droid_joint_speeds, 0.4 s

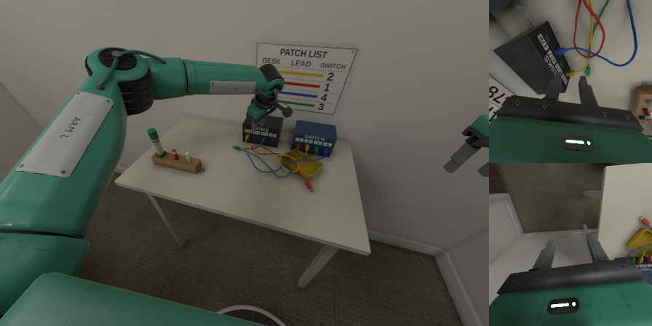R joints 130 69 -117 105 -74 98 -147, 519 -435 236, 0 0 -100, 0 100 0, 60. L joints 107 13 -112 69 -88 76 -71, 762 79 141, 30 16 -94, -78 61 -15, 32. Torso joints 515. Camera 136 14 531, 71 14 -69, 19 -98 0

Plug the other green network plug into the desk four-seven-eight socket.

[0.00, 0.00, 0.00, 0.00, 0.00, 0.00, 0.00, 0.46, -0.07, 0.20, -0.15, 0.07, 0.01, -0.10, 0.59, 0.71, 0.003]
